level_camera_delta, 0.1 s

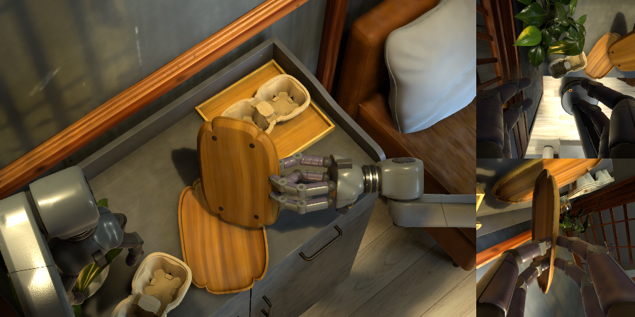R 79 1467 718, -100 3 -5, 4 -33 -94, 0, tips 22 -10 175, 22 9 175, -22 3 174, -22 -15 176. L -234 1236 452, 0 100 0, 78 0 62, 86, tips 22 53 176, 22 -52 176, -22 -52 176, -22 52 176. Camera 2431, 0 88 47, 100 0 0

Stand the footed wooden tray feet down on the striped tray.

R490499499515489493500t500519490i500468483m500476486r500533483 L500500500500500500499i500500500m500500500r500500500
